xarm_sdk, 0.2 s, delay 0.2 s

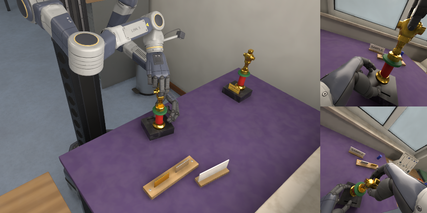R 440 -4 221, 0 0 -100, 82 -57 0, 24, tips 14 27 125, 23 66 126, 6 66 126, -10 42 56, -22 42 51. L 428 33 50, 25 -79 -56, -97 -22 -12, 52, tips 15 -13 124, 24 -80 126, 7 -81 125, -10 -40 66, -21 -39 60. Base. Camera 910 -579 774, -48 59 -65, 75 66 5
right.set_servo_cartesian([440.0, -4.1, 221.4, 179.8, 0.0, 55.3])
right.set_gripper_position(214)
right.move_thumb(14.2, 26.7, 124.6)
right.move_index(23.3, 65.9, 126.0)
right.move_middle(5.8, 65.7, 126.3)
right.move_ring(-10.4, 42.4, 56.1)
right.move_little(-21.9, 41.9, 51.2)
left.set_servo_cartesian([427.5, 32.8, 49.8, -168.0, -54.8, -86.7])
left.set_gripper_position(461)
left.move_thumb(15.3, -13.2, 124.0)
left.move_index(23.5, -79.8, 125.6)
left.move_middle(6.6, -80.7, 125.5)
left.move_ring(-9.8, -40.2, 66.4)
left.move_little(-21.5, -39.1, 60.1)
base.move(0.0, 0.0, 0.0)

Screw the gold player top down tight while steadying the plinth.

right.set_servo_cartesian([440.0, -2.8, 257.1, 180.3, -0.2, 77.3])
right.set_gripper_position(331)
right.move_thumb(15.1, 20.3, 124.2)
right.move_index(23.3, 73.5, 125.6)
right.move_middle(5.9, 73.4, 125.7)
right.move_ring(-10.4, 39.4, 59.1)
right.move_little(-21.9, 41.9, 54.2)
left.set_servo_cartesian([427.3, 33.2, 49.3, -167.9, -54.7, -86.9])
left.set_gripper_position(467)
left.move_thumb(12.2, -12.3, 124.7)
left.move_index(23.5, -80.0, 125.6)
left.move_middle(6.3, -80.2, 125.8)
left.move_ring(-9.9, -40.2, 66.5)
left.move_little(-21.3, -39.2, 60.2)
base.move(0.0, -0.2, 0.0)
